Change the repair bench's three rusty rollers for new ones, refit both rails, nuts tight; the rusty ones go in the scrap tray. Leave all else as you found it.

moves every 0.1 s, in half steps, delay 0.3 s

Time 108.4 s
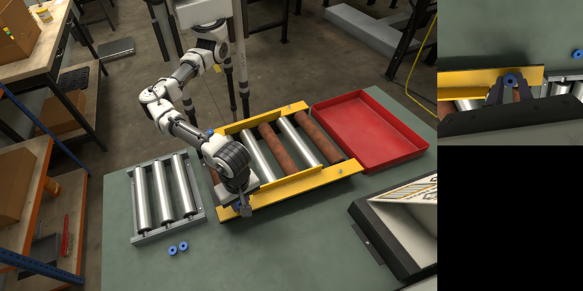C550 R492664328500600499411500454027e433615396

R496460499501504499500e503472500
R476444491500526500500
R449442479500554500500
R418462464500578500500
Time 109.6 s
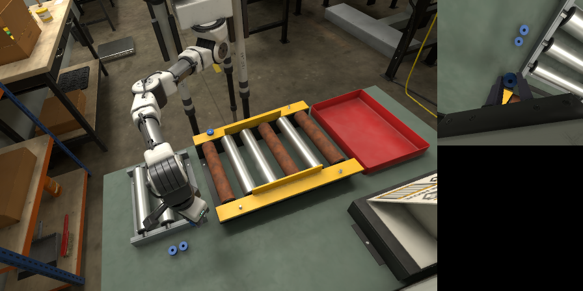C550 R458657314500600500421500561027e429609399

R497596500500534500500
R500576500499512501500e501534499
R501558501e500520500
R500538500e500518503
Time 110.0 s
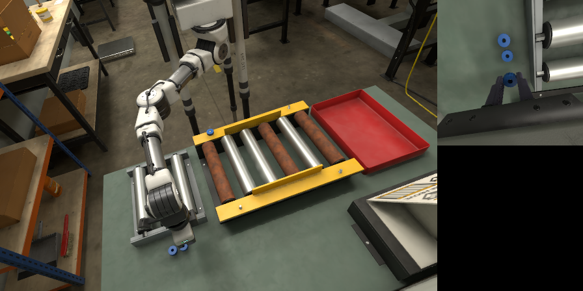C550 R452678311500600500466500594027e429620398

R500526500e501514501
R500514500
hold
hold
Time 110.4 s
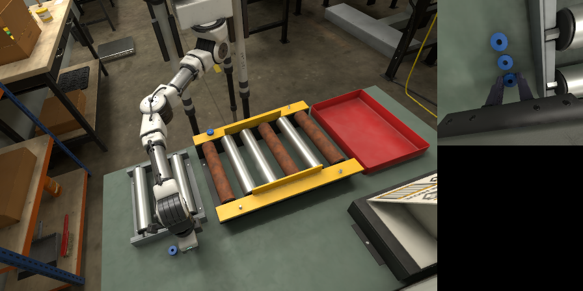C550 R452690311500600500469500595027e429626399

R500500500500500500515
R500500500500500500511
hold
hold
hold
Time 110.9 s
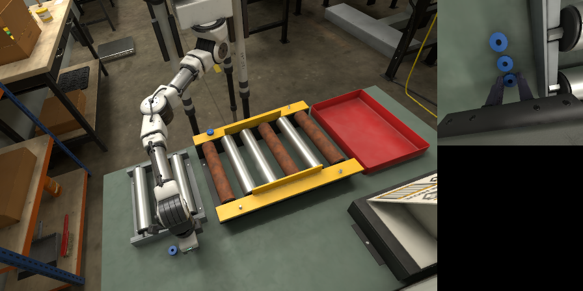C550 R452691311500600500469500595027e429626399

hold
R500482500
R500452500
R500418500500512500500
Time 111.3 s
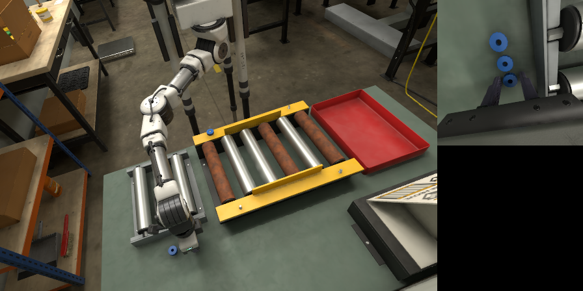C550 R452691311500600500469500595038e429626399

R501398501500532500500
R503392511501556499500e492444506
R504400528501578499500e478444515
R506418552500592500500e457454531
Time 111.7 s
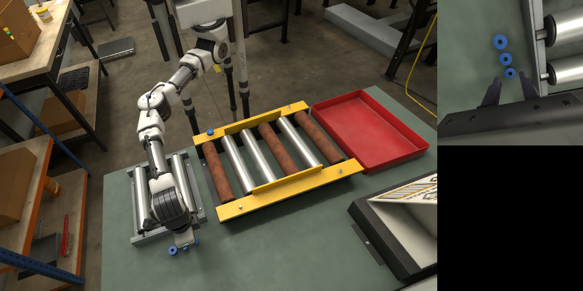C550 R452679311500600499475500597038e428622399

R510442576500598500500e442472541
R514468593503600500500e433486555
R517486601501600499500e435492557
R515498606501598499500e438496560
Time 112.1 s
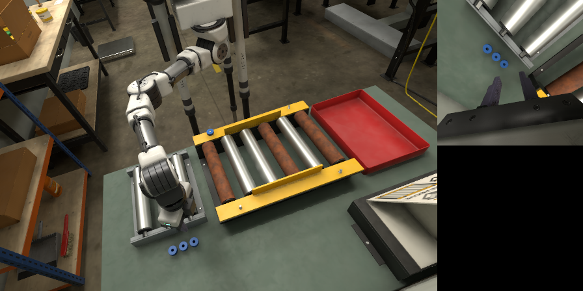C550 R454658321499600499539501592038e420611405

R517500607503598497500e443496559
R515502606503598497500e450494558
R515502606501600499500
R515500606503600500500
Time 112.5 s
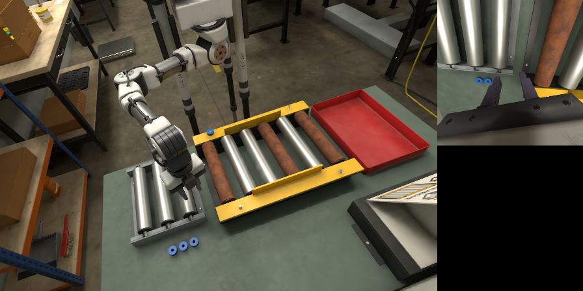C550 R457656340499600499586501552038e410609414

R517500607504598498500e465490555
R517500604501598499500e467482557
R517500604501600499500e470476560
R517502604501600499500
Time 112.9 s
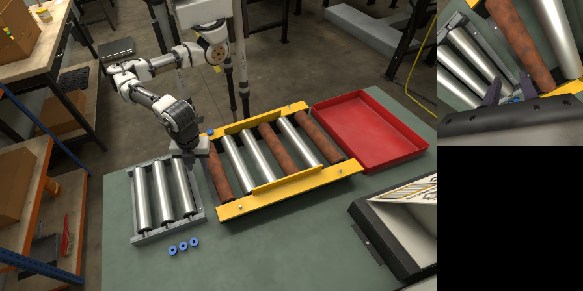C550 R460657362499600500599501483038e400608426

R515500606501598499500
R515500603501596499500e479474560
R515500597501592499500e484468557
R515502586501580499500e490468551
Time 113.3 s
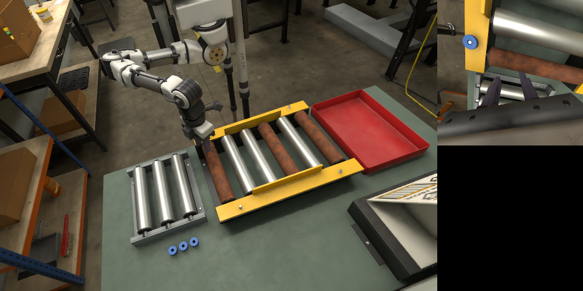C550 R463657383499600500564500423038e394603438

R512502569501566499500e493476543
R508500546501544499500e496482530
R505500521501520499500
hold
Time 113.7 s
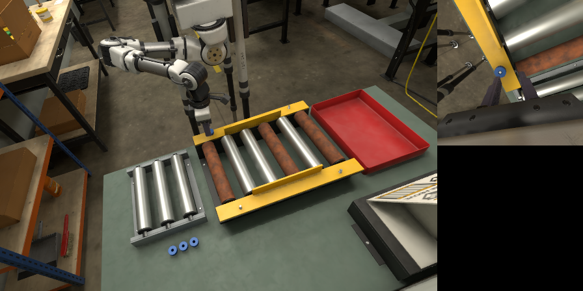C550 R467657404500600499502499400038e391596452

R500500500
hold
R499512499500502500500
R497538497500506500500
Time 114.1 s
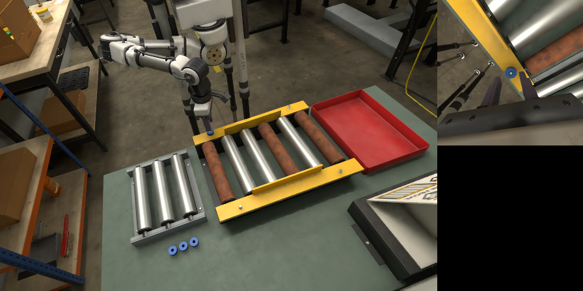C550 R467657406500600500493500400038e390595454

R497550500500508500500
R499542501
R500526500
R500512500
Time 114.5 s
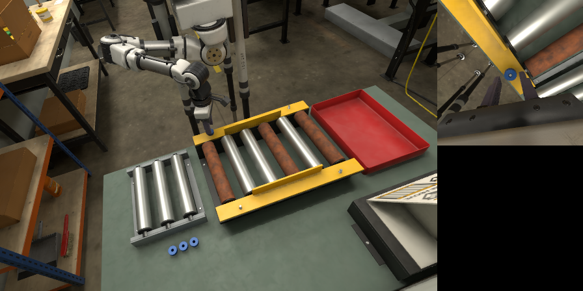C550 R467662406500600500491500400038e390596454

R500504500
hold
hold
R500500500500500500480
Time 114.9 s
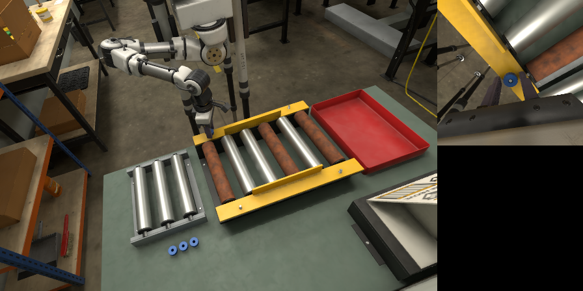C550 R467667406500600500489500401038e390599453

hold
hold
hold
hold
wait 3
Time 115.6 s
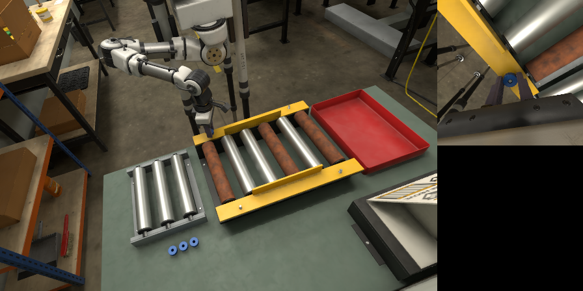C550 R467667406500600500489500401027e390599453

R500500500501456499500
R500500500501410499500e494522497
R500500500500384500500
R500500500500378500500
R500500500500376500500e497528494
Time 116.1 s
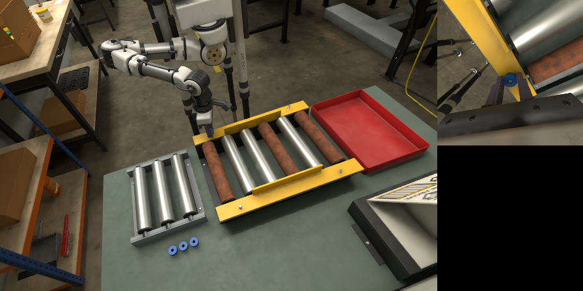C550 R467667406500600500509500400026e389600453

R500500500500376500500
R500500500499374499500e500522497
R501500499499374499500
R501500499499374499500
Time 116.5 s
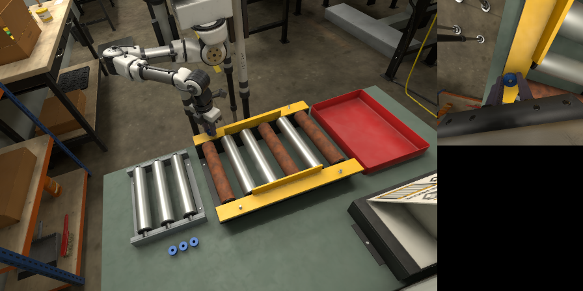C550 R466667406500600500588501453026e389607451

R501500499499376499500e500526497
R501500499499376499500
R501500499500374497500e499526499
R503500500500374497500
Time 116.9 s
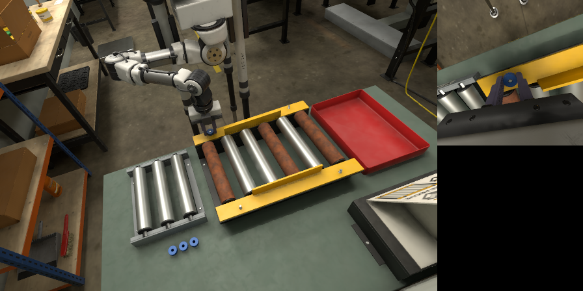C550 R466667406499600500596501529026e388611451

R503500500500374497500e497526500
R503500500500374497500
R503500500500374497500e500522500
R503500500500376497500
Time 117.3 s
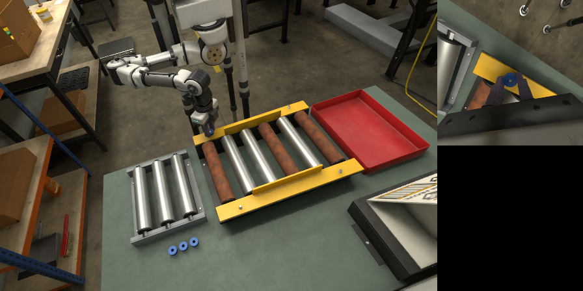C550 R466666406499600500537500593026e388616450

R503500500499376499500e500522500
R503500500499374499500e503500500
R504500501499374499500e496478504
R504500501500374497500e500484503
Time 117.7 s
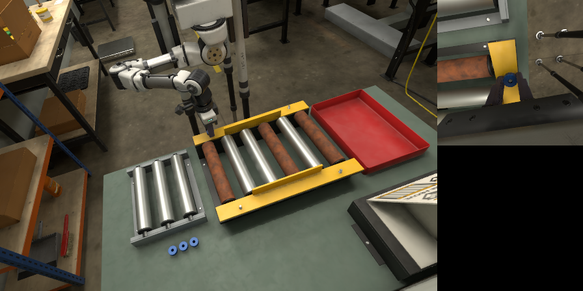C550 R466666406499600500450500587026e388621450

R503500503500374497500
R501500501500374497500
R501500501499378499514e500524500
R501500501500396497508
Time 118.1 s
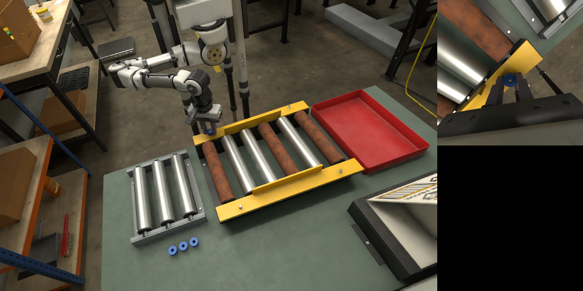C550 R466666406500600500401500515026e388619450

R501500501501428499500
R501500501501498499500e497500503
R501500501500568500500e494484506
R500500500500610500500
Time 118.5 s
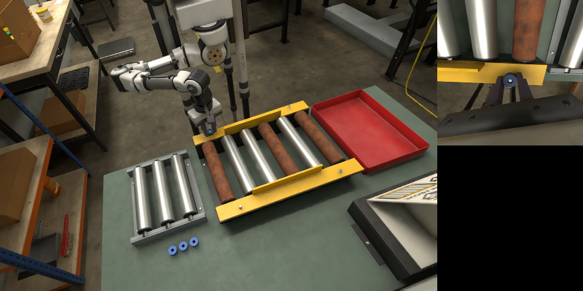C550 R466666406500600500420500440026e389623449

R500500500500622500500
R500500500501624499500e499476504
R500500500501624499500
R500500500501626501500
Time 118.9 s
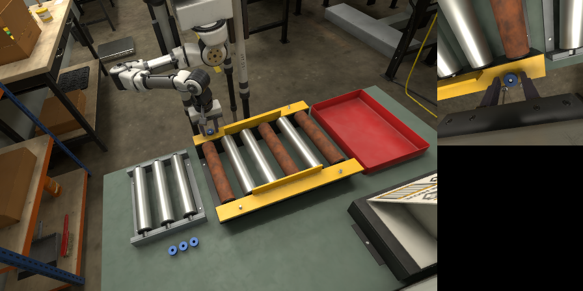C550 R467666406500600500400500495040e388621450

R500502500501626501500e499480501
R500500500501624501500
R500500500500624500500e500472506
R500500500500626500500
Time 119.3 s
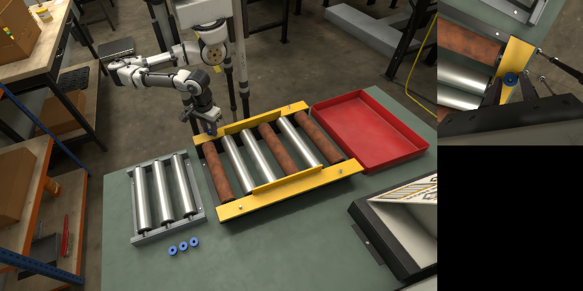C550 R467666406500600500426500567034e388617450

R499500501500626500500
R500498500501626501500e500476500
R500500500501624501500e503466500
R500500500500624500500
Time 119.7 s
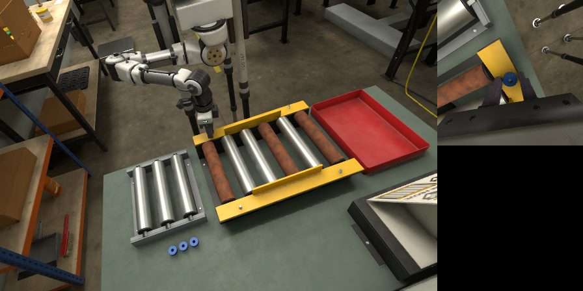C550 R467667406500600500507500600034e388612451

R499500501500626500500
R500498500501626499500e503472506
R500500500501624499500
R500500500500624500500e506466506
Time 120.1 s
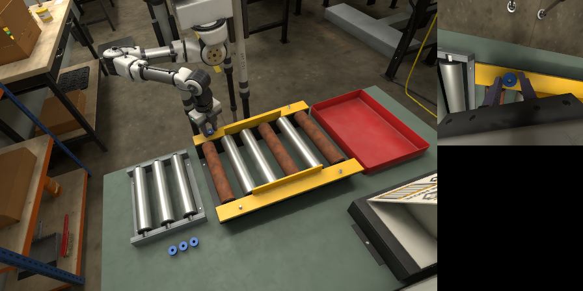C550 R467667406499600500582501557034e389606451

R500500500501626501500
R500500500501626501500e507464504
R501500499500624500500
R500500500500624500500
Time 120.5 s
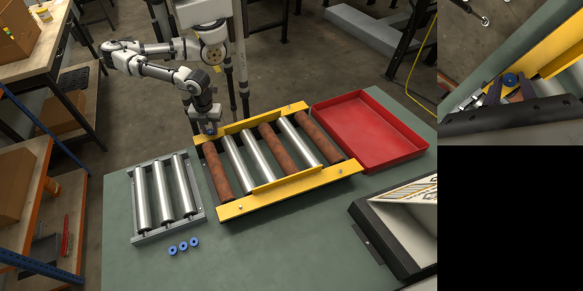C550 R467666406500600500596500471034e389600452

R500500500500622500487e507466507
R500500500500604500500
R500500500500574500500
R500500500500502500500e499500501
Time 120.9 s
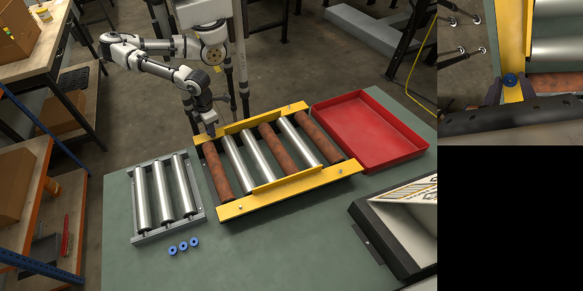C550 R467666406500600500537500407034e391594453

R500500500500432500500e494516497
R500500500500390500500
R500500500499378499500e491534497
R500500500499376499500
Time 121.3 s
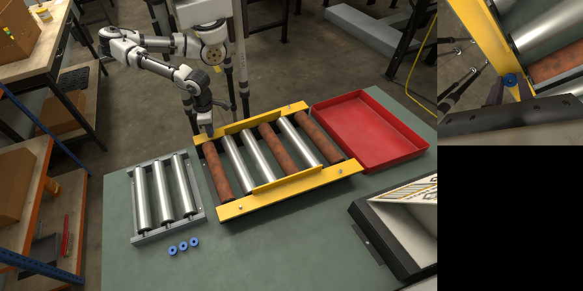C550 R467666406500600500510500401027e392590454

R500500500499376499500
R500500500500374500500e493536493
R501500499499374499500
R501500499499374499500e494530497
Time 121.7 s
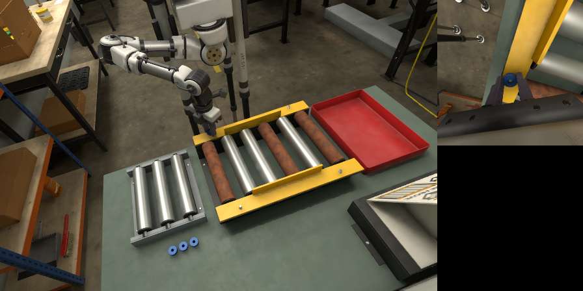C550 R467666406500600500582500443027e390596453

R501500499499374499500
R501500499499374499500e497528497
R501500499499376499500
R503500500499376499500e497528497
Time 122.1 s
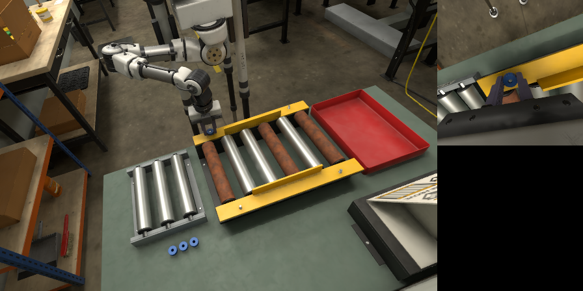C550 R466666406499600500596501529027e389603452

R503500500499374499500
R503500500499374499500
R503500500499374499500e501522499
R503500500499374499500
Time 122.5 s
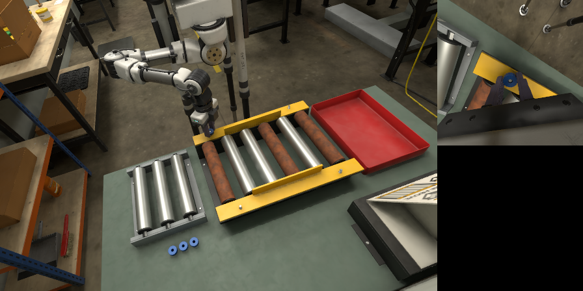C550 R466666406499600500537500593027e388609451

R503500500499374499500e500524497
R503500500499376499500
R504500501500376497500
R504500501501374499500
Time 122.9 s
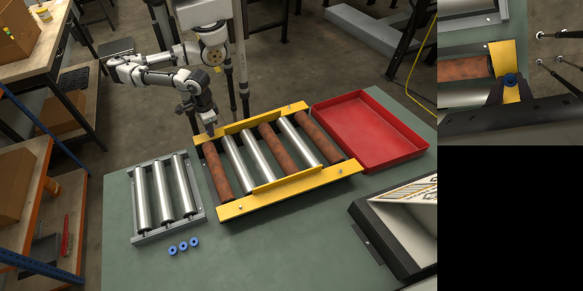C550 R466666406499600500450500587027e388615451

R503500503501374499500e499520499
R501500501499374499500
R501500501499378499514e500520500
R501500501499396499508
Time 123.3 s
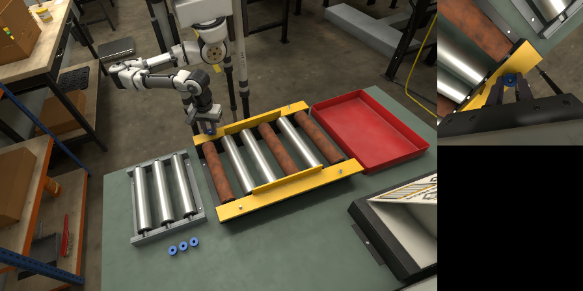C550 R466666406500600500401500515027e388620450

R501500501501420499500e501510499
R501500501501454499500
R500500500500482500500
hold
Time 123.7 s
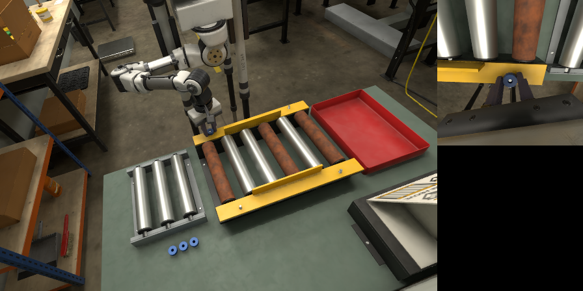C550 R467666406500600500420500440035e389624449

hold
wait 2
R500500500500544500500
R500500500500590500500e500486503
R500500500500616500500
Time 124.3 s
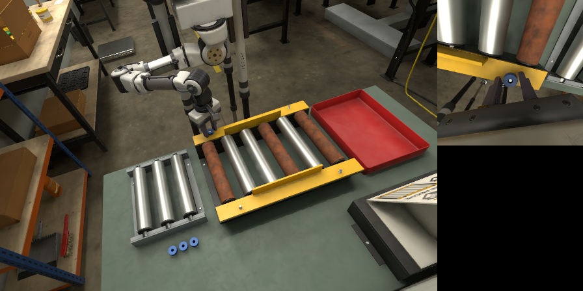C550 R467666406500600500429500429035e389624449

R500500500500622500500e497478503
R501500501500624500500
R500498500503624500500e497478503
R500498500503624500500
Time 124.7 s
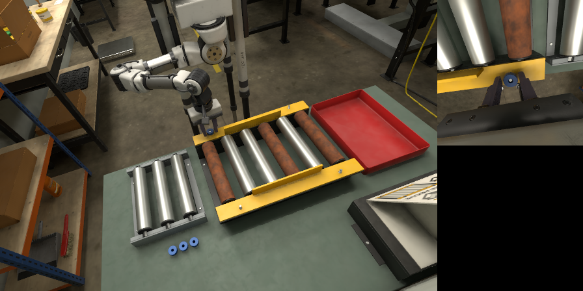C550 R467666406500600499401500484035e388621450

R500502500500626500500e499476504
R500502500500626500500
R500500500501626501500e501470501
R500500500501624501500
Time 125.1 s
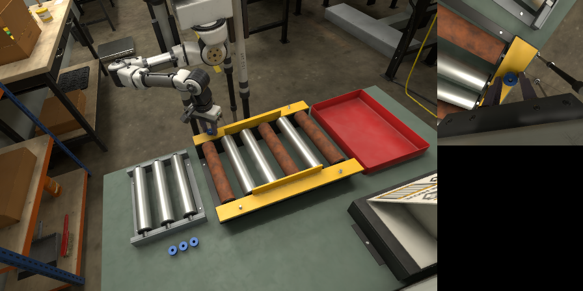C550 R467666406500600500419500558035e388618450

R500500500501624501500
R500500500500626500500e502472504
R499500501500626500500
R499500501500624500500
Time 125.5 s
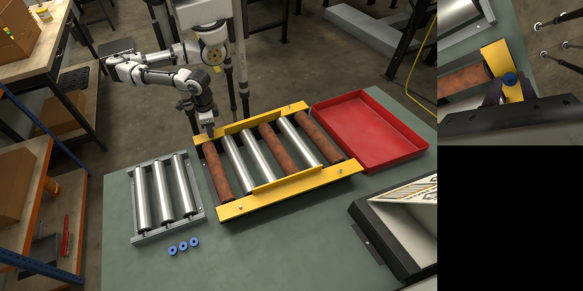C550 R467666406499600500495500600035e388612450

R500500500500624500500e502474504
R501500499500626500500
R500500500501626499500e504466507
R500500500501626499500
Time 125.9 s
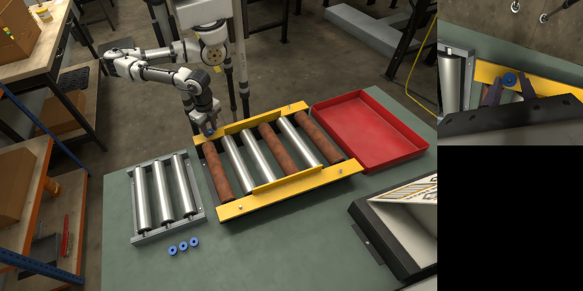C550 R467666406499600500582501557035e389606452

R500498500501624501500
R500500500501624501500e506468503
R500500500500626500500
R499500501500626500500e507464510
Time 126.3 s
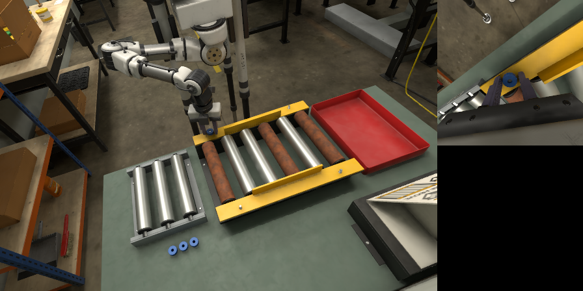C550 R467666406500600500596500471035e390599452

R500500500500622500487
R500500500500604500500e510464507
R500500500500572500500
R500500500500502500500
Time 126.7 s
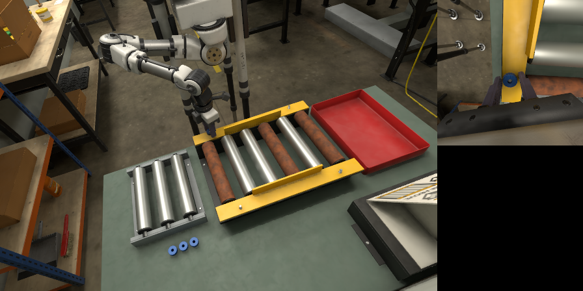C550 R467666406500600500547500412035e391594453

R500500500500432500500
R500498500500390500494e490532496
R500498500499378499500
R500498500499376499500e491534497
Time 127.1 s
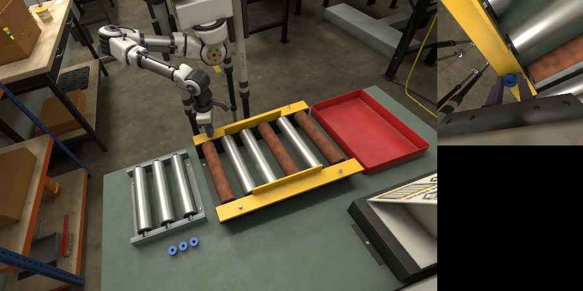C550 R467666406500600500503500400027e392589454

R500500500499374499500
R500500500499374499500
R501500499499376499500e496532496
R501500499499376499500
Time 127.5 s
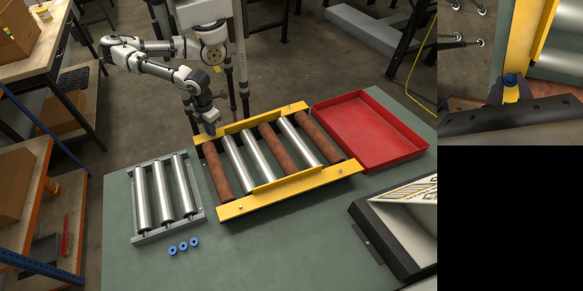C550 R467666406500600500575500434027e390597453

R501498499499374499500
R501498499499374499500e497528497
R501498499499374499500
R503498500499374499500
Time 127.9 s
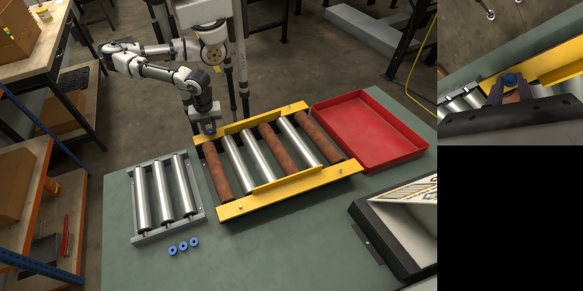C550 R466666406499600500598501518027e389603452

R503498500500374497500e500526497
R503498500500376497500
R503498500499376499500e500524497
R503498500499374499500
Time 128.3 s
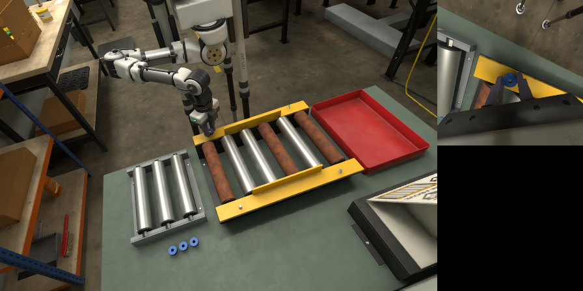C550 R466666406499600500547501588027e388610451

R503498500499374499500e499526499
R503498500499374499500
R504498501500374497500e500518497
R504498501500376497500
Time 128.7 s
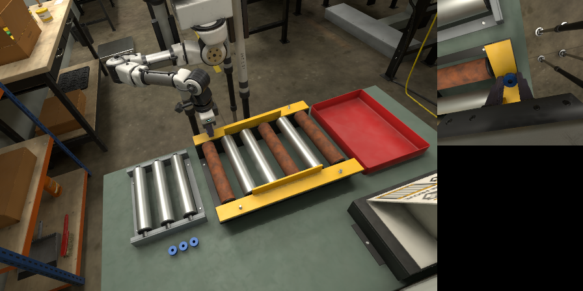C550 R466666406499600500460500592027e388615450

R504498501499376499500
R501498501499374499500e500526500
R501498501500378497514
R501498501501396499508e503512497
